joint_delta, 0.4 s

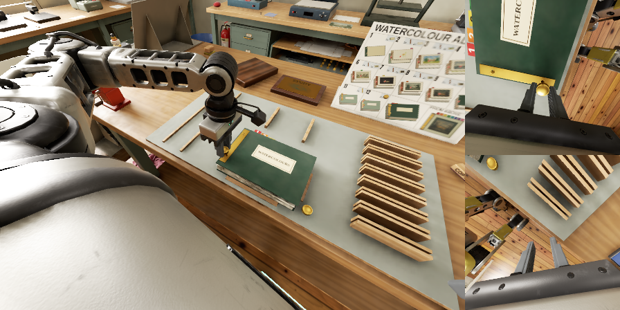R joints 68 61 -59 135 -89 106 12, 310 -219 143, 0 0 -100, 86 -51 0, 30. L joints 72 70 -78 132 82 -91 158, 321 252 80, -1 0 -100, -99 -11 1, 24. Torso joints 431. Base. Head 38 52. Camera 99 46 437, 49 38 -79, 62 -79 0

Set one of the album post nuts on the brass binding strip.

L494484496496490502512476 B500500500
